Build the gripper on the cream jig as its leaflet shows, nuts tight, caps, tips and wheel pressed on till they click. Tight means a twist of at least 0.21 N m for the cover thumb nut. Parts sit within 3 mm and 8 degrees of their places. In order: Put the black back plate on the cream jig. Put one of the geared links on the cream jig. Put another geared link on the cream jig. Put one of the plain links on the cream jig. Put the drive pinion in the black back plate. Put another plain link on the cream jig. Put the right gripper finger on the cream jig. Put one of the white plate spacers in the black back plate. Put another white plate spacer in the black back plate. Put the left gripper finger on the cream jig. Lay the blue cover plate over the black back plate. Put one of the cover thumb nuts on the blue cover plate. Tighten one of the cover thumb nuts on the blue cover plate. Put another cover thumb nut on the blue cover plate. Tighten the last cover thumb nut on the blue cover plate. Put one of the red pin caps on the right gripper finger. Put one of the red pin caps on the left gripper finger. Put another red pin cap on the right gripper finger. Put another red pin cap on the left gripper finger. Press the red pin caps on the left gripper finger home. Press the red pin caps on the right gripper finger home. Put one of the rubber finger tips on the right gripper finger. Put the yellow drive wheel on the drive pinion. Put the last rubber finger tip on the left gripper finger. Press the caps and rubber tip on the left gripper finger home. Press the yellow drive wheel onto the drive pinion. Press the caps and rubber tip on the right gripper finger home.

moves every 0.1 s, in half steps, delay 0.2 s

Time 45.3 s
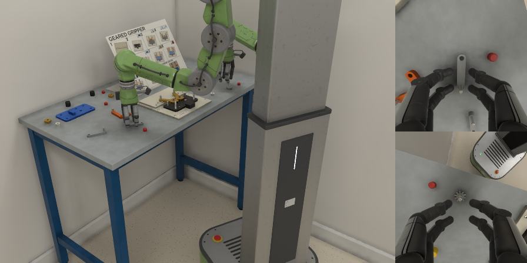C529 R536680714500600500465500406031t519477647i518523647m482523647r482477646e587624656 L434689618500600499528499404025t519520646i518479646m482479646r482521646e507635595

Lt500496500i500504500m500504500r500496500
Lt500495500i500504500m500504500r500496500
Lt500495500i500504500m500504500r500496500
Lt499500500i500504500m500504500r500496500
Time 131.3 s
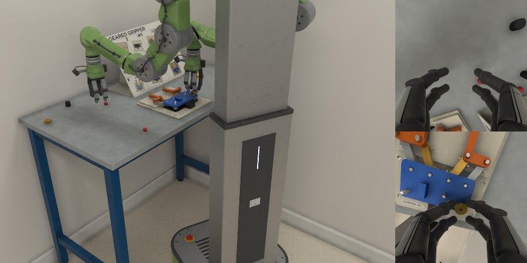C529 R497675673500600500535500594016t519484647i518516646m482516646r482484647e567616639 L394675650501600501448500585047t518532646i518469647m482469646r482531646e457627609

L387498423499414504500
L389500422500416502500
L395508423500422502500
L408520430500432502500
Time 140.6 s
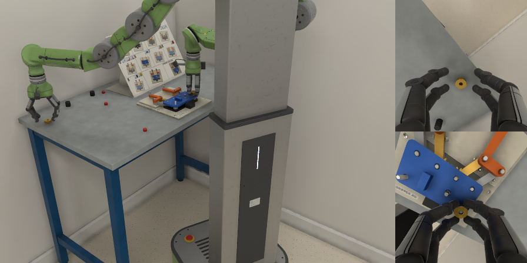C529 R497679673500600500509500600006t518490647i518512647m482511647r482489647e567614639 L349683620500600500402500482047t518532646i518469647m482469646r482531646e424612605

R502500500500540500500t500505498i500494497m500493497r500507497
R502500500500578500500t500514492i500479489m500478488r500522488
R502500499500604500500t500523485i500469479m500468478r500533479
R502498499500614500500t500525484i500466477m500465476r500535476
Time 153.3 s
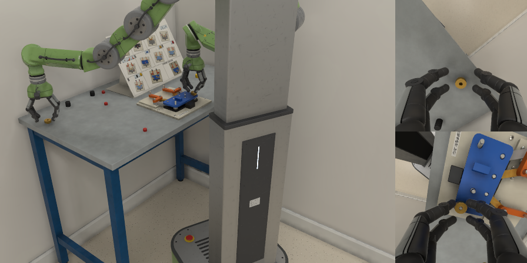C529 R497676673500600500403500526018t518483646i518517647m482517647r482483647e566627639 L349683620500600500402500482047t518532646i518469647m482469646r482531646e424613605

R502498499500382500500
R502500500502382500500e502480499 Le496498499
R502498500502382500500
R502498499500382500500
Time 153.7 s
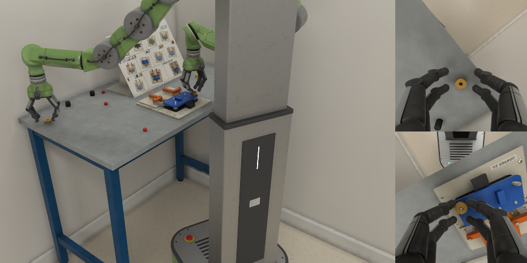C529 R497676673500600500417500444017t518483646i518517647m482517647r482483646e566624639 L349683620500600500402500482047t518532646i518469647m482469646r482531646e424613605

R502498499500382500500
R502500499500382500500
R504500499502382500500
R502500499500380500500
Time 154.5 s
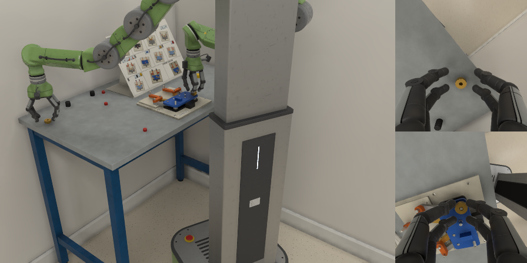C529 R497676673500600500566500425017t518483646i518517647m482517647r482483646e567618639 L349683620500600500402500482047t518532646i518469647m482469646r482531646e424613605

R502500499500382500500
R504500499500382500500e500478500 Le496498499
R504498499500382500500
R502498499500382502500
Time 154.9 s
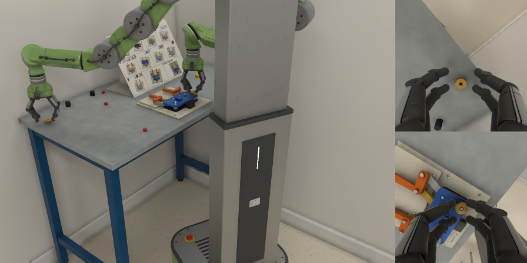C529 R497676673500600500600500499017t518483646i518517647m482517647r482483646e567615639 L349683620500600500402500482047t518532646i518469647m482469646r482531646e424613605

R502498500500382502500
R504500499500382500500
R502498499502388500500
R502498499502402500500
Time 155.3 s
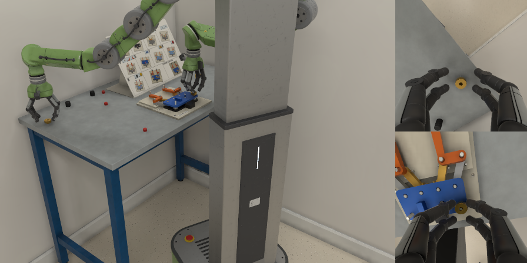C529 R497676673500600500567500574017t518483646i518517647m482517647r482483646e567611639 L349683620500600500402500482047t518532646i518469647m482469646r482531646e424613605

R502500499500438500500
hold
R502498500
hold
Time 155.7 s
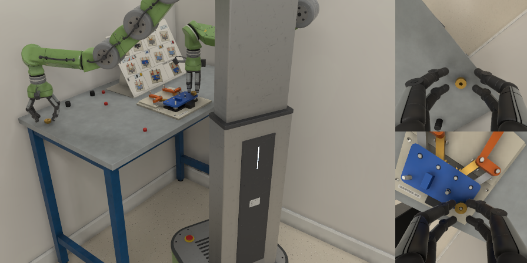C529 R497676673500600500507500600017t518483646i518517647m482517647r482483646e567609639 L349683620500600500402500482047t518532646i518469647m482469646r482531646e424613605

R502500500t500502500i500497500m500497500r500502500
R502512499t500504500i500495500m500495500r500504500
R502524499t500504500i500494500m500494500r500504500
R502522499t500504500i500494500m500494500r500504500
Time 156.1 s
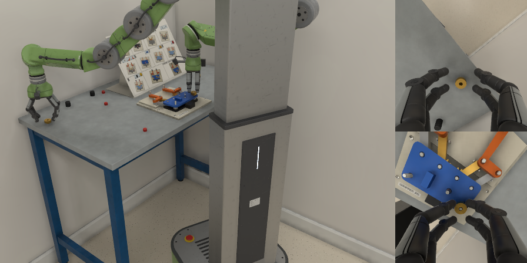C529 R497676673500600500506500600015t518484646i518515647m482515647r482484646e567609639 L349683620500600500402500482047t518532646i518469647m482469646r482531646e424613605

R502512500t500504500i500494499m500494499r500504500
Rt500504500i500494499m500494499r500504500
R502500499500506500500t500504500i500495500m500500499r500499500
R502500499500538500500t500508496i500487494m500486494r500513494
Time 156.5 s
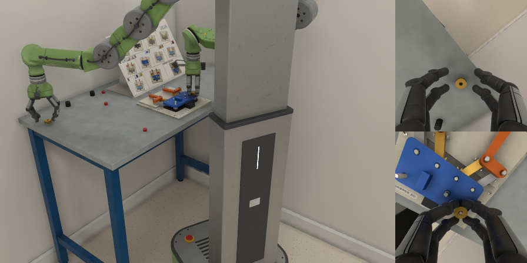C529 R497680673500600500506500600003t518490646i518509647m482509647r482488647e566611639 L349683620500600500402500482047t518532646i518469647m482469646r482531646e424613605

R502500499500576500500t500516491i500476486m500475486r500525487
R502498499500604502500t500519489i500472482m500469482r500530483
R502496499500614502500t500519489i500472481m500470481r500530482
R502496499500618500500t499520488i500471479m500467478r500532479
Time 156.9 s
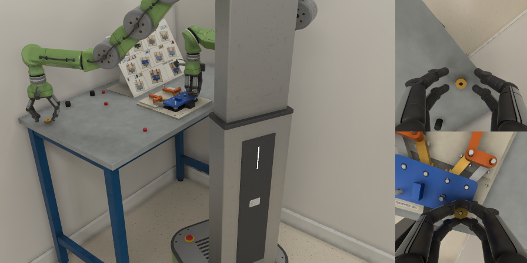C529 R497680673500600500540500591000t519495644i518501644m482505645r482493645e567612639 L349683620500600500402500482047t518532646i518469647m482469646r482531646e424613605

R500496500500618500500t499522486i500469477m500468476r500530479e498508501
R500496500500618500500m500467476
R500496500502618500500
R500496500502620500500
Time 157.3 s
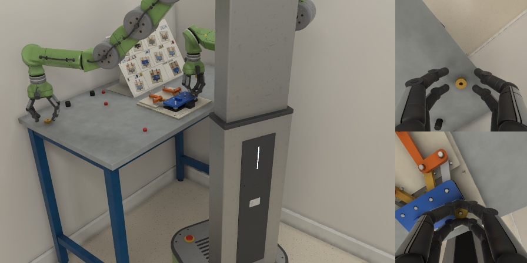C529 R497680673500600500595500531000t520495644i518501644m482503645r482497643e567614639 L349683620500600500402500482047t518532646i518469647m482469646r482531646e424613605

R500496500500618500500
R500496500500618502500
R500496502500618500500
R501496502500618500500
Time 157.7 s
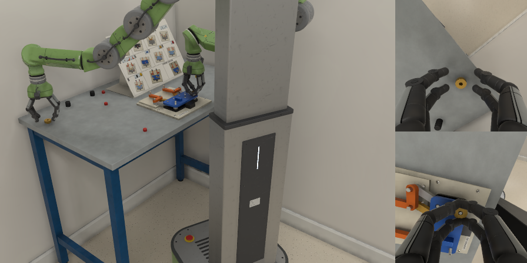C529 R497680673500600500586500450000t520496644i518501644m482503645r482497643e567617639 L349683620500600500402500482047t518532646i518469647m482469646r482531646e424613605

R501496502500618500500
R502496500500618500500
R502496500500618500500e498508501
R502496500500620500500t498521487
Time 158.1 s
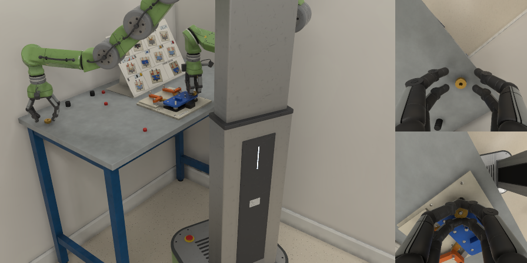C529 R497680673500600500520500402000t520496644i518502644m482503645r482497643e567620639 L349683620500600500402500482047t518532646i518469647m482469646r482531646e424613605

R502496500500620500500
R502496500500618500500
R502496500501618502500i500467475
R502496500501618502500
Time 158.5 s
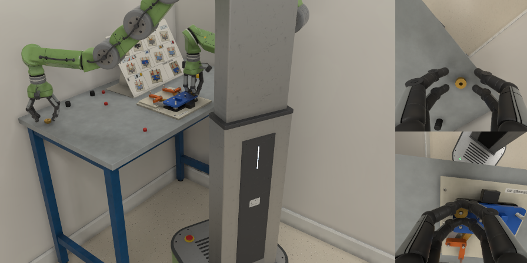C529 R497680673500600500440500420000t520497643i518503645m482503645r482497643e567623639 L349683620500600500402500482047t518532646i518469647m482469646r482531646e424613605

R502496500500618500500
R502496500498620500500
R502496499500618500500
R502496499500618500500e500506500
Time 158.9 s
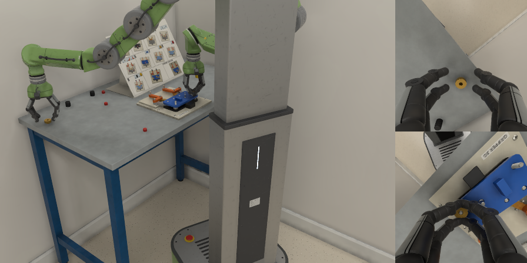C529 R497680673500600500400500492000t520497643i518504645m482503645r482497643e566626639 L349683620500600500402500482047t518532646i518469647m482469646r482531646e424613605

R502496499500618500500t499516491i500472481m500473482r500523485
R502498499500612500500t499514493i500475484m500476485r500520488
R502498499502598500500t499517491i500473482m500472482r500524486
R502498499500562502500t499520488i500470478m500468478r500527482
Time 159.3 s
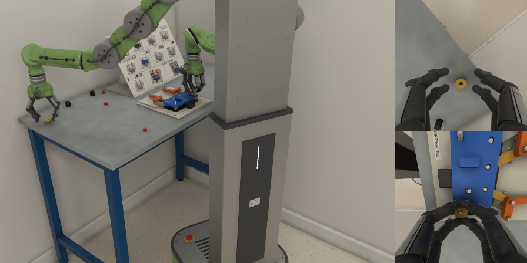C529 R497680673500600500427500569000t520496644i518503645m482504645r482497643e566627639 L349683620500600500402500482047t518532646i518469647m482469646r482531646e424613605

R502498499500526502500t498523485i500467475m500465474r500529479
R500498500500506500500
Ri500466475r500529480
hold
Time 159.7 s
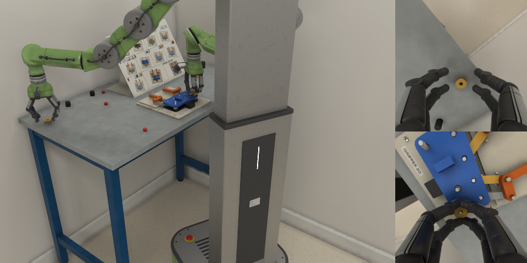C529 R497680673499600500456500590000t520494645i518503645m482505646r482499643e566629639 L349683620500600500402500482047t518532646i518469647m482469646r482531646e424613605

Rt499523486i500468476m500465475
Rt499516491i500477484m500474483r500520488
R500496498t499501498i500497496m500494495r500501498
Rt499491501i500513501m500510500r500487503
R502492499t499490502i500516502m500512501r500484504
R502484499t499490502i500519503m500513502r500481505
R503480497500496500500t499495501i500517503m500507502r500480506
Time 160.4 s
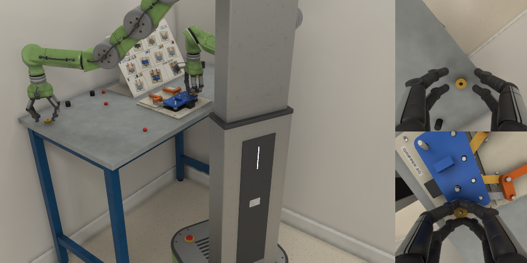C529 R497680673500600500456500590000t519493644i518502644m482505644r482498642e566629639 L349683620500600500402500482047t518532646i518469647m482469646r482531646e424613605

R503482497500462500500t500499500i500504501m500502501r500488503
R502484499500424500500i500498500r500499500
R504490501500400500500r500504499
R504498501500388500500r500505499
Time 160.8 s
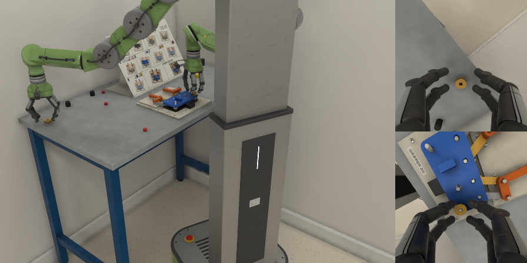C529 R497676673499600500448499585022t518483647i518521647m482518647r482479648e566628639 L349683620500600500402500482047t518532646i518469647m482469646r482531646e424613605

R502500499500386500500e500482500 Le498500500
R502500499500384500500i500499500
R502498499502384500500
R502498499502384500500
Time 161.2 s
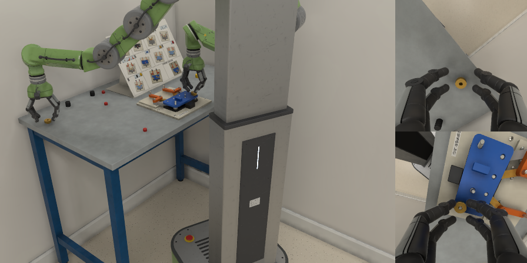C529 R497675673499600500403499526018t519483646i518517647m482517647r482482647e566625639 L349683620500600500402500482047t518532646i518469647m482469646r482531646e424613605

R502498499502384500500
R502500499500386500500
R502500499500392500500
R502500500500406500500
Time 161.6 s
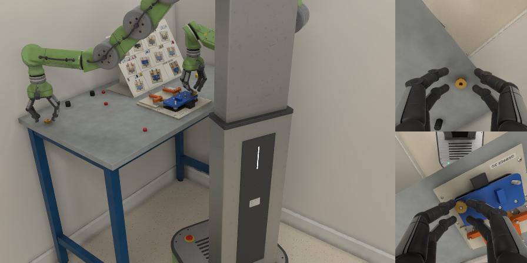C529 R497675673499600500416500446017t519483646i518517647m482517647r482483647e567622639 L349683620500600500402500482047t518532646i518469647m482469646r482531646e424613605

R504498501500440500500
hold
hold
R502500499
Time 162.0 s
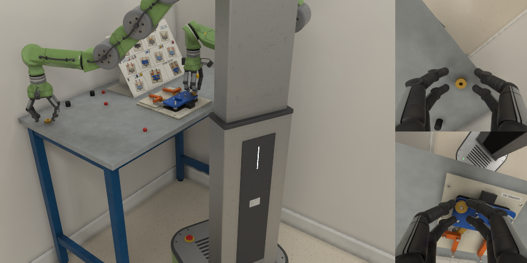C529 R497675673500600500465500406017t519483646i518517647m482517647r482483647e566620639 L349683620500600500402500482047t518532646i518469647m482469646r482531646e424613605

hold
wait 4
R504514499502498500500t500505500i500495500m500494500r500505500
R503526497
R503522497t500505500i500495500m500494500r500505500
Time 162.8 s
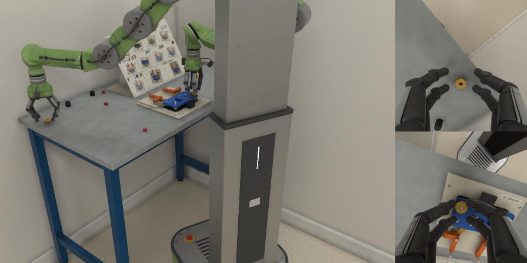C529 R497675673500600500466500406017t519483646i518517647m482517647r482483647e567620639 L349683620500600500402500482047t518532646i518469647m482469646r482531646e424613605

R502512499t500505500i500495500m500494500r500506500
Rt500505500i500495500m500494500r500506500
R502500499500506500500t500499500i500499500m500497500r500506500
R502500499500538500500t500501500i500497499m500497499r500503499e498498501
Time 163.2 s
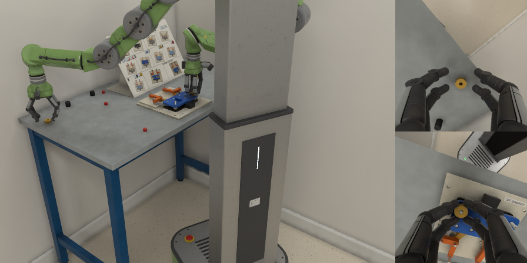C529 R497680673500600501467500406006t519490647i518511647m482510647r482489647e567622639 L349683620500600500402500482047t518532646i518469647m482469646r482531646e424613605

R502500499500574500500t500512495i500483492m500483491r500516492
R502500499500600500500t500520490i500474485m500473484r500525485
R504498499500608500500t500523487i500468480m500467478r500531479
R504496501500612502500t499520488i500472482m500469480r500528481
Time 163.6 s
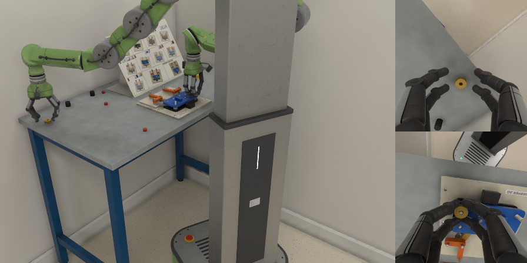C529 R497680673500600501444500417000t519493646i518507646m482507647r482494646e567622639 L349683620500600500402500482047t518532646i518469647m482469646r482531646e424613605

R502496499500614502500t499517490i500477485m500473483r500523485
R504496499502614500500t499521487i500475483m500468479r500525483
R504496499500614500500t499525485i500474481m500463476r500527481
R504494499500616502500t499528483i500474480m500460473r500526479
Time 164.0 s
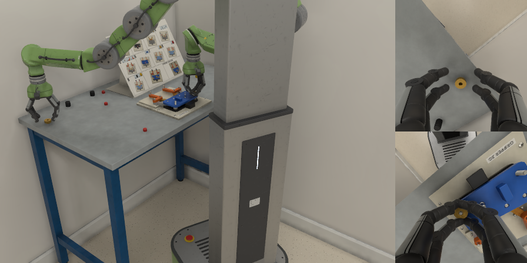C529 R497680673500600500402500481000t520493646i518499643m482507646r482501643e567625639 L349683620500600500402500482047t518532646i518469647m482469646r482531646e424613605

R504496499500616502500
R502496499500612502500r500525480
R504504499498598500500m500462474
R502504499498564500500
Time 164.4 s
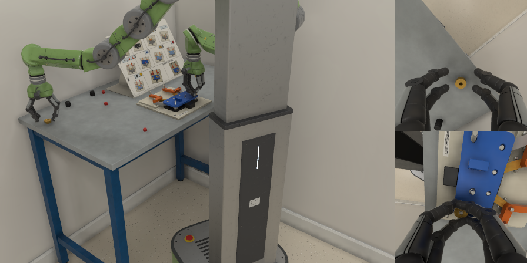C529 R497679673499600501418499557000t519492646i518497642m482507646r482503643e567627639 L349683620500600500402500482047t518532646i518469647m482469646r482531646e424613605

Rm500461473
R505508497
hold
Rt499528483i500474481r500526480
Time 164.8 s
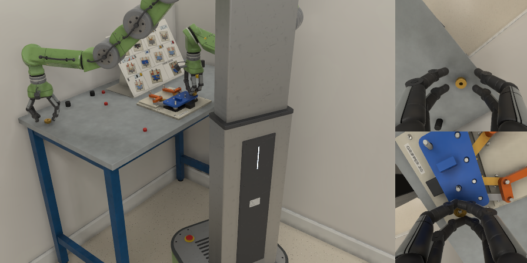C529 R497679673500600501452499588000t519492646i518498642m482509647r482502642e566628639 L349683620500600500402500482047t518532646i518469647m482469646r482531646e424612605

R505506497t499520488i500484489m500470481r500516488 L499498506500502500500
Rt499504496i500503500m500490493r500496499 L497498512
Rt499493499i500517504m500506498r500482504 L498498510500502500500
Rt499492500i500519505m500508499r500481505
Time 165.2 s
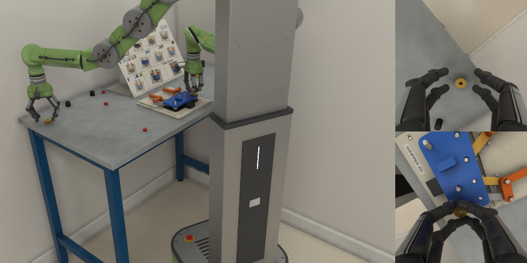C529 R497679673500600501452499588000t519491647i518499642m482509647r482501642e566628639 L348683621500600500401500483047t518532646i518469647m482469646r482531646e424612605

Ri500519507r500482507
Ri500512503m500505501r500482506 L502496499
R503502495i500504501r500482506
R500492498i500501500r500495501
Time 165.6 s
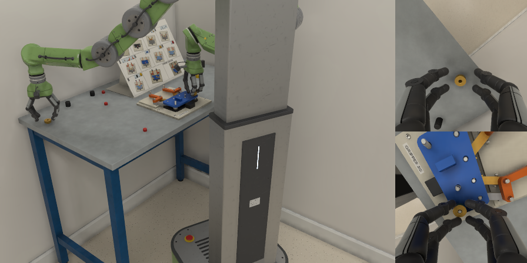C529 R497679673500600501452499588018t518483646i518517647m482517646r482488645e566628639 L348683622500600500401500484047t518532646i518469647m482469646r482531646e423611606

R502482499i500499500r500502499
R504474501500498500500r500504499
R511476507500488500500e502484500 Le498500500
R519482515500470500500
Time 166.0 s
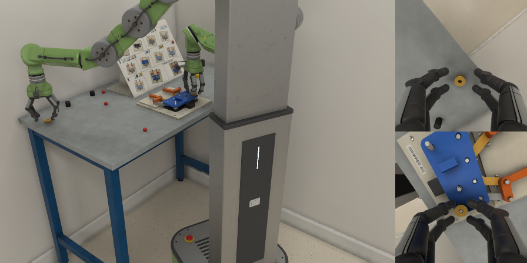C529 R497677673500600501452499588020t518482646i518519647m482518646r482480647e566628639 L348683622500600500401500483047t518532646i518469647m482469646r482531646e423611606

R528488519500440500500
R533490524500412500500
R535494527500394498500
R534496529502386499500
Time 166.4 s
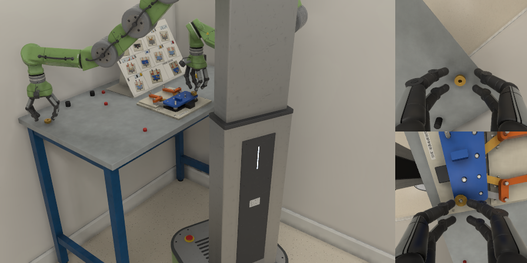C529 R501674676499600500428499569020t518482646i518518647m482518647r482482647e568625639 L348683622500600500401500483047t518532646i518469647m482469646r482531646e423611606

R533496526502384499500
R533496526500382498500
R533496526500382498500
R533496526500382500500e505476495 Le498500500
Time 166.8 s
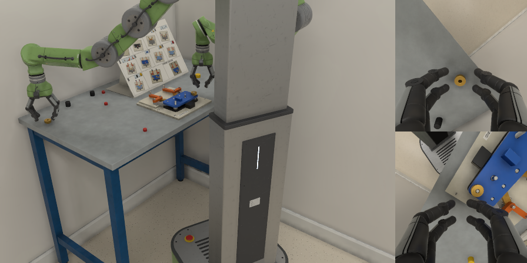C529 R508673682500600501400500496020t518482646i518518647m482518647r482482647e570622637 L348683622500600500401500483047t518532646i518469647m482469646r482531646e423611606

R531496524500384500500e505476495
R531496524502384499500e503478497 Le498496501
R531496524502382499500e503480497 Le498500500
R531498524500382498500e503482497
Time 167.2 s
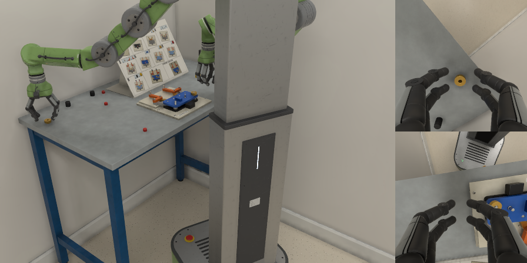C529 R514672687499600500436500423020t518482646i518518647m482518647r482482647e572618636 L348683622500600500401500484047t518532646i518469647m482469646r482531646e423611606

R529496524500384500500e500480498 Le498496500
R531496524502384500500
R531498524502384499500
R531496526502382499500
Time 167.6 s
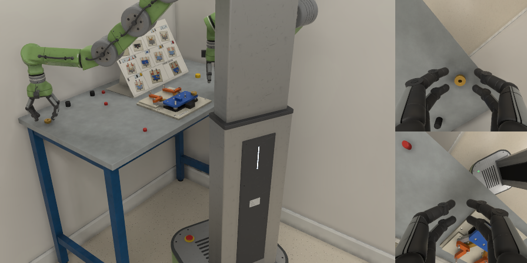C529 R520672692499600500514500401020t518482646i518518647m482518647r482482647e572614635 L348683622501600500401501483047t518532646i518469647m482469646r482531646e423611606

R531496526500382498500
R533496526500382500500
R535496527502382500500e498496501
R535496527502384500500e497504503
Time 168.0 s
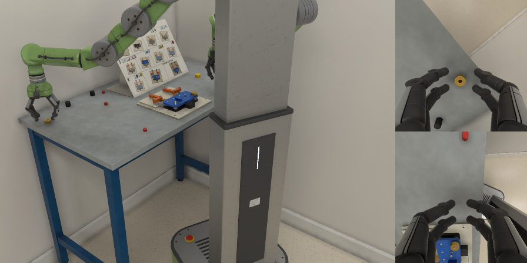C529 R526671698500600500583500445020t518482646i518518647m482518647r482482647e572610635 L348683622500600500401500483047t518532646i518469647m482469646r482531646e423611606

R535498527502388499500e495502505
R533496526500396498500e494502509
R529496524500418498500
R523498516500444500500
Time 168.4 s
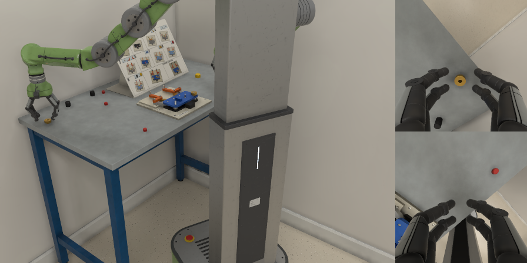C529 R533671704500600501598500522020t518482646i518518647m482518647r482482647e571610636 L348683622500600500401500483047t518532646i518469647m482469646r482531646e423611606

R515498508500470500500
hold
R502500499
hold
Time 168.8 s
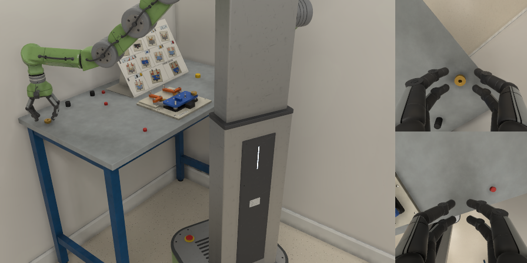C529 R536670707500600500584500554020t518482646i518518647m482518647r482482647e571609637 L348683622500600500401500483047t518532646i518469647m482469646r482531646e423612606

hold
hold
hold
L504496499
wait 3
